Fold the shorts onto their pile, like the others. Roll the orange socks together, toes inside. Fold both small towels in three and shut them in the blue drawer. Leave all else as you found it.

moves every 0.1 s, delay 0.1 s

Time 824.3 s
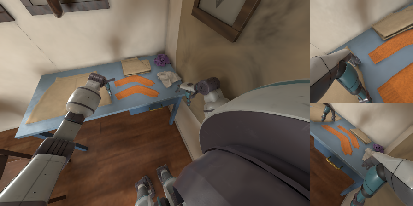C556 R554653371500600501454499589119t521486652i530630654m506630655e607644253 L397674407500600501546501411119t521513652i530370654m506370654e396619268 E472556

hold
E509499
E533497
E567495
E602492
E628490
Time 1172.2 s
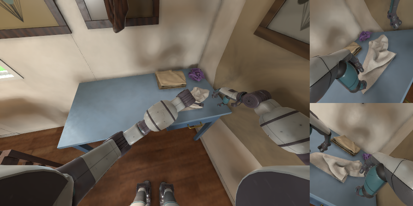C552 R617647376496598520479480596049t521523653i530593655m505593654e656602231 L556660377501600507480507402031t522467653i530416655m506415654e453640292 E500552

L521521505497498500500t500494500i500505500m500506500e515492510
L518522505497498501500i500505500m500505500e508487517
L515520505498499501500t500496500i500505500m500505500e503485520
L511517504498499500500t500496500i500505500m500505500e502489515
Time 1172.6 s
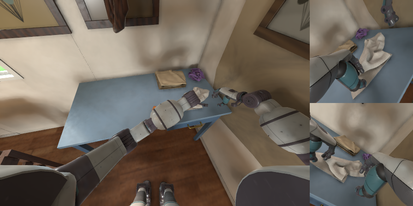C552 R617647376496598520479480596049t521523653i530593655m505593654e656602231 L565668379500600502482502402021t522463653i529422655m506421654e460636296 E500552

L507513503t500496500i500504500m500505500e501492510
L503506502t500496500e500496505
Lt500497499i500503499m500501499e499498502
Lt499499500i500501500m500501500
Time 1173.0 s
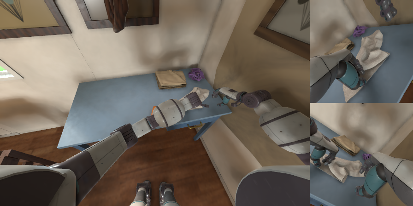C552 R617647376496598520479479596049t521523653i530593655m505593654e656602231 L568674380500600501483501401011t522458653i529427655m506427654e461633301 E500552

Lt500499500i500501500
L500500500t500495499i500503499m500502500
Lt500499500i501500500m500501500
L500504500i500499500
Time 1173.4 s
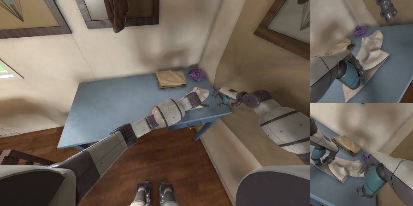C552 R617647376496598520479480596049t521523653i530593655m505593654e656602231 L568674380500600501483501401007t522456653i529429654m506428654e461633301 E500552

L500506500
L500509500m500499500
L500509500
L500507500
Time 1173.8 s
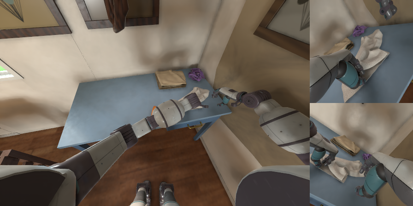C552 R617647376496598520479480596049t521523653i530593655m505593654e656602231 L568676380500600501483501401007t522456653i530428654m506428654e461633300 E500552

L500504499
L500503499499500500500
Lt500501500
Li501499501
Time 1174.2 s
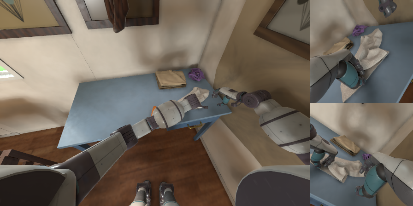C552 R617647376496598520479480596049t521523653i530593655m505593654e656602231 L568677381500600501483501401007t521456653i529428654m506428654e461634300 E500552

Lm500500501
Lt500501501
hold
Lt500501501i500499500
hold
Lt500502500
L500502499m499500500
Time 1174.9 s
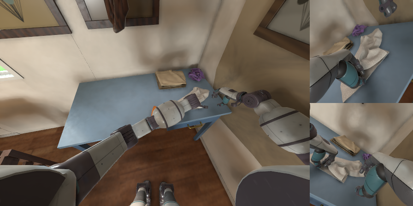C552 R617647376496598520479480596049t521523653i530593655m505593654e656602231 L568677380500600500483500401007t521456654i530428655m506428655e461634300 E500552

L500502496500501500500
L500502493500502500500i500499500
L501502489500503500500
L501502486499503500500
